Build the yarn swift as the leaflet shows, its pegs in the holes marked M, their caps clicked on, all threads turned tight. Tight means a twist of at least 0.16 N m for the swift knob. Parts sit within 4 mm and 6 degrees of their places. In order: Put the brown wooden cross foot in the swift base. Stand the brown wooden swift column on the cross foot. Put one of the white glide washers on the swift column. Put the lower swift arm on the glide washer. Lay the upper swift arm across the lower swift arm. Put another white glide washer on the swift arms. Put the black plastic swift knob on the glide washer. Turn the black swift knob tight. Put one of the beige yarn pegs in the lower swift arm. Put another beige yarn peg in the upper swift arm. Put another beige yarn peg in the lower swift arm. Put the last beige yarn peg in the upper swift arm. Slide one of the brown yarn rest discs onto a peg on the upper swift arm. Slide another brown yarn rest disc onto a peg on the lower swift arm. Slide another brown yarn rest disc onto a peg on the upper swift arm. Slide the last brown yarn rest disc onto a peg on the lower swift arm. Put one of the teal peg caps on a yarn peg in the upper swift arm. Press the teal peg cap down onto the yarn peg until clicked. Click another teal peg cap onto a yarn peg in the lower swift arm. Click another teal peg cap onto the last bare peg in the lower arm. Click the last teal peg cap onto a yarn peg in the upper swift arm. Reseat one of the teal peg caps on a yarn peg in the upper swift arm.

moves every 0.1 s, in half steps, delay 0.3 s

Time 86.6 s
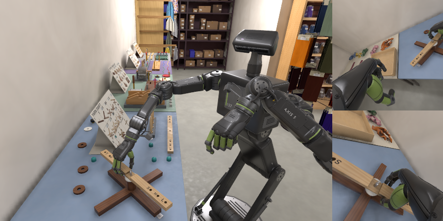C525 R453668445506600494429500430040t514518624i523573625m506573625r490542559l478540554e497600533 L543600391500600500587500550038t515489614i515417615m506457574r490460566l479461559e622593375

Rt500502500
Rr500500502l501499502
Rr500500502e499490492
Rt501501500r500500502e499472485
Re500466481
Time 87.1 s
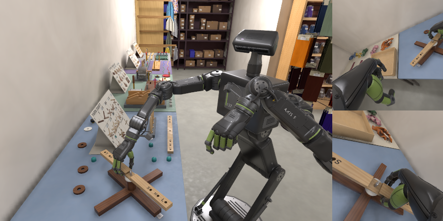C525 R453668445506600494429500429038t515520624i523573625m506573625r490541563l478539558e497600533 L543600391500600500587500550038t515489614i515417615m506457574r490460566l479461559e622593375

Rr500499501e501470485
Rr500499501e502472480
hold
hold
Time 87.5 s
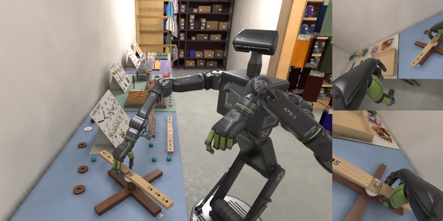C525 R453668445506600494429500429037t515521624i523573625m506573625r490541565l479539559e497593531 L543600391500600500587500550038t515489614i515417615m506457574r490460566l479461559e623592375

hold
Re503482484 Le497502499
hold
hold
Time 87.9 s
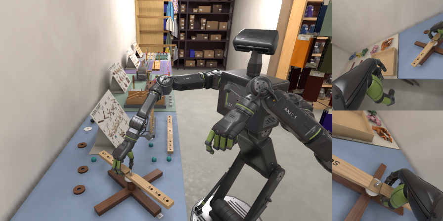C525 R453668445506600494429500429037t515521624i523573625m506573625r490540566l479539559e497590530 L543600391500600500587500550038t515489614i515417615m506457574r490460566l479461559e623592375

hold
R499470504t500492500i500507500m500507500
R501444508500502500500
R509438520500512500500
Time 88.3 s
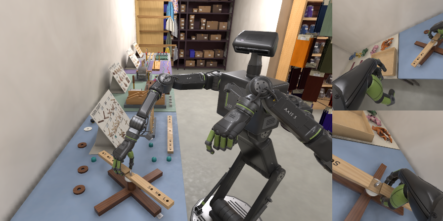C525 R453667445506600494429500429037t515521624i523573625m506573625r490540566l479539559e497587528 L543600391500600500587500550038t515489614i515417615m506457574r490460566l479461559e623592375

R519454536502524499500e496460531
R523476547502538499500e497472533 Le497506503
R524496551502550499500e495492529
R525508555502554499500
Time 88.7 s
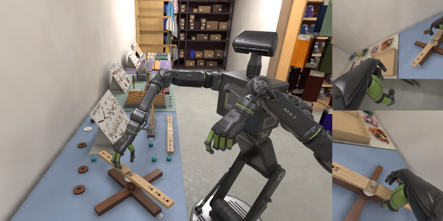C525 R455657449505600494423501436051t515513624i523580625m506580625r490540566l479539559e497579533 L543600391500600500587500550038t515489614i515417615m506457574r490460566l479461559e623592375

R526506557500554500500
R527506560502556499500
R529508560501556497500
R529510560501554497500
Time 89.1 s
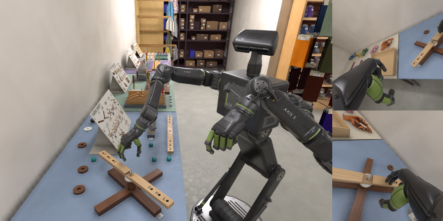C525 R460657460503600493405500469052t515513624i523580625m506580625r490540566l479539559e496576540 L543600391500600500587500550038t515489614i515417615m506457574r490460566l479461559e622593375

R528510562502554499500
R528510562504556499500
R529510560503556497500
R531510559503554497500
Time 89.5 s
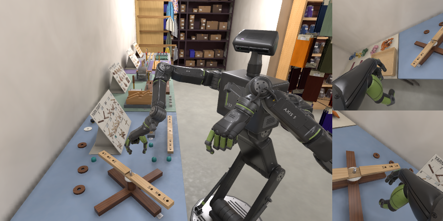C525 R465659472500600493400501510052t515513624i523580625m506580625r490540566l479539559e496575542 L543600391500600500587500550038t515489614i515417615m506457574r490460566l479461559e622593375

R529510560504554499500
R529510560501556497500e499506498
R529510560501556497500
R529508560503554497500
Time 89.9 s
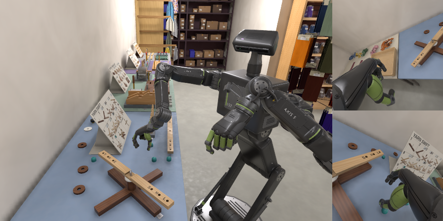C525 R471661484498600495412500548052t515513624i523580625m506580625r490540566l479539559e496576542 L543600391500600500587500550038t515489614i515417615m506457574r490460566l479461559e622593375

R529508560503554497500
R527508560502556499500
R527510560502556499500
R527508560501554497500
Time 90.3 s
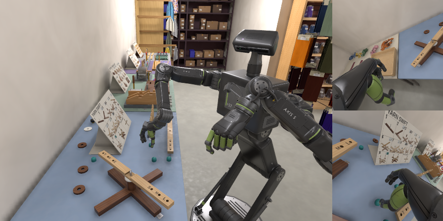C525 R477663497497600497439501579052t515513624i523580625m506580625r490540566l479539559e495578545 L543600391500600500587500550038t515489614i515417615m506457574r490460566l479461559e622593375

R528508558501554497500
R526508559499554498500
R526508559499554498500
R526506559499554498500
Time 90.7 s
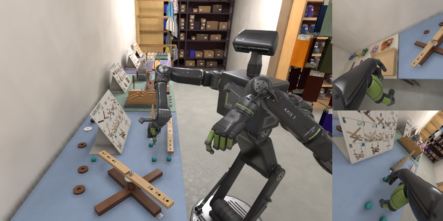C525 R482665510496600499476500597052t515513624i523580625m506580625r490540566l479539559e495581551 L543600391500600500587500550038t515489614i515417615m506457574r490460566l479461559e622593375

R526508559499554498500e505506545
R527508560499554498500
R526506559499554498500
R526508559499554498500
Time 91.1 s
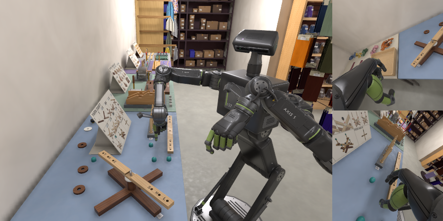C525 R488667522496600500517501599052t515513624i523580625m506580625r490540566l479539559e495583561 L543600391500600500587500550038t515489614i515417615m506457574r490460566l479461559e622593375

R526508559499554498500
R529508560499554498500
R526506559497554499500
R526506559497554499500
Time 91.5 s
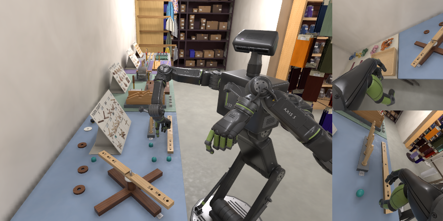C525 R493669535497600501554501584052t515513624i523580625m506580625r490540566l479539559e498585574 L543600391500600500587500550038t515489614i515417615m506457574r490460566l479461559e622593375

R526506559499554498500
R528508558499554498500
R526508559499554498500
R526508557499552498500
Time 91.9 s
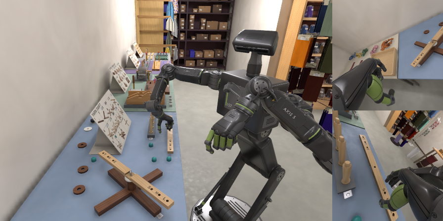C525 R499670547498600500583501555052t515513624i523580625m506580625r490540566l479539559e506587590 L543600391500600500587500550038t515489614i515417615m506457574r490460566l479461559e622593375

R527506554499552498500
R522506545499546498500
R517506537499538498500
R510516524500524500500
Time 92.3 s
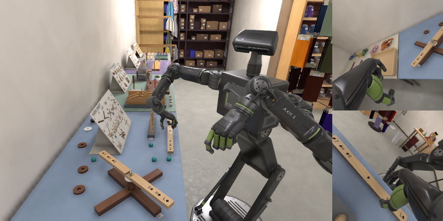C525 R505672559500600500598500518052t515513624i523580625m506580625r490540566l479539559e517590605 L543600391500600500587500550038t515489614i515417615m506457574r490460566l479461559e622593375

R509524514
R506518506
R503506501
hold
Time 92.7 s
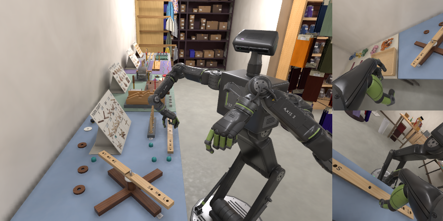C525 R507676565500600500600500499052t515513624i523580625m506580625r490540566l479539559e523591610 L543600391500600500587500550038t515489614i515417615m506457574r490460566l479461559e622593375

hold
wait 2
R501498497
R503498497
R503498497
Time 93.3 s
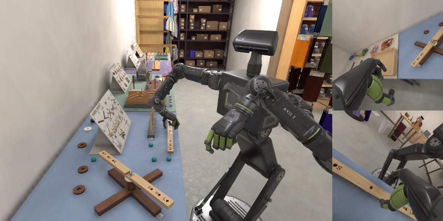C525 R507677565500600500600500500052t515513624i523580625m506580625r490540566l479539559e522591610 L543600391500600500587500550038t515489614i515417615m506457574r490460566l479461559e622593375

hold
hold
hold
R503516501
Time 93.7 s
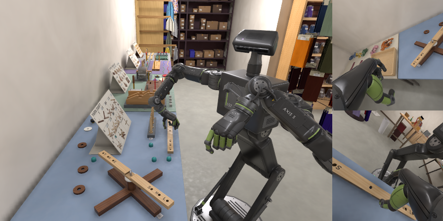C525 R508677565500600500600500500052t515513624i523580625m506580625r490540566l479539559e522591610 L543600391500600500587500550038t515489614i515417615m506457574r490460566l479461559e622593375

R500536500498502501500
R500544500
R500544500
R502534499
R502524499
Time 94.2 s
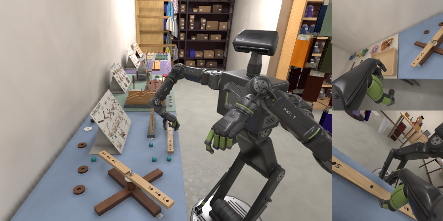C525 R507682565500600500600500499052t515513624i523580625m506580625r490540566l479539559e520592607 L543600391500600500587500550038t515489614i515417615m506457574r490460566l479461559e622593375

R503510501
hold
R502498499
R502498499
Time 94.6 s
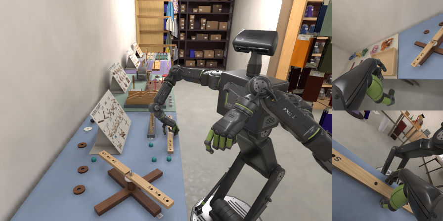C525 R507689565500600499600500499052t515513624i523580625m506580625r490540566l479539559e518594605 L543600391500600500587500550038t515489614i515417615m506457574r490460566l479461559e622593375

Rt500506500i500495500m500495500
hold
hold
Rt500504500i500496500m500496500
Rt500504500i500496500m500496500
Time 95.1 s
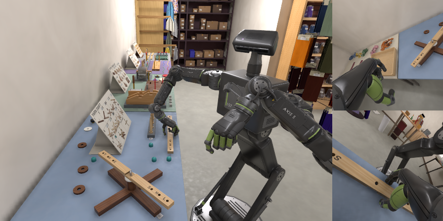C525 R507690565500600499600500499047t515516624i523578625m506578625r490540566l479539559e518594605 L543600391500600500587500550038t515489614i515417615m506457574r490460566l479461559e622593375

Ri500496500m500496500
Rt499504500i500496500m500496500
Rt499504500i500496500m500496500
Rt499500500i500501500m501500500
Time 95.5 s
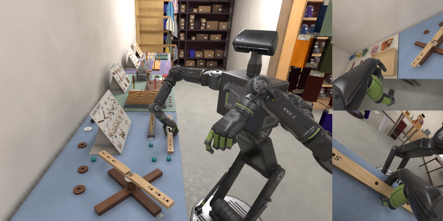C525 R507690565500600499600500499036t516521624i523572625m506572625r490540566l479539559e518594605 L543600391500600500587500550038t515489614i515417615m506457574r490460566l479461559e622593375

Rt501515497i499494499m500494498r500500499l500500499
Rt503530490i499486496m499486495r500500497l500500498
Rt505540483i498480494m499481492l501500497
Rm499481492r500500497
Rt504539483i498478493m499479491r500500497l501501497
Rr500500497
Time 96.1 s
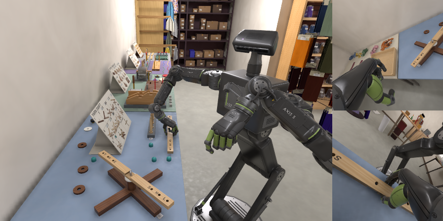C525 R507690565500600499600500499030t515525624i524570625m506570625r490540564l479539557e518594605 L543600391500600500587500550038t515489614i515417615m506457574r490460566l479461559e622593375

Rr500500497l500500498
Rr500500497l500500498
hold
hold
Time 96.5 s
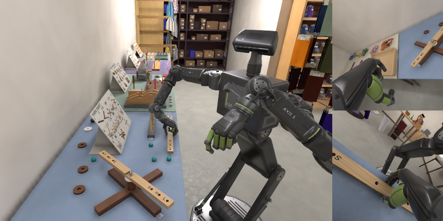C525 R507690565500600499600500499030t515525624i524570625m506570625r490540560l479540554e518594605 L543600391500600500587500550038t515489614i515417615m506457574r490460566l479461559e622593375

Rt505539483m500479492r500501498l500501498e494492496
Re488486489
Re488486489
Rr499501499l500501499e488488489
hold
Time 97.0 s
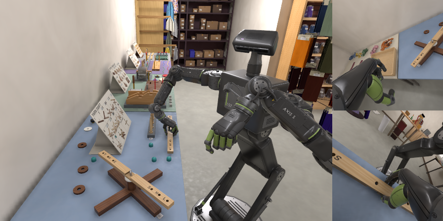C525 R508690565500600499600500499030t516525624i524570625m506570625r491540557l479540552e517592604 L543600391500600500587500550038t515489614i515417615m506457574r490460566l479461559e622593375

hold
Rr500502500l500501500
hold
hold
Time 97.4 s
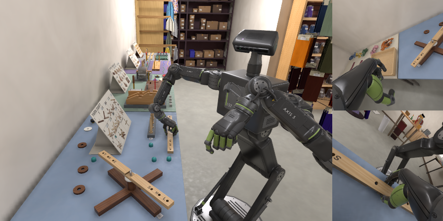C525 R507690565500600499600500499030t516525624i525569625m507570625r490542556l478542551e515590603 L543600391500600500587500550038t515489614i515417615m506457574r490460566l479461559e622593375

R502470499
R503438501e535500534
R503406501e549504544 Le496504501
R503386501
R502374499
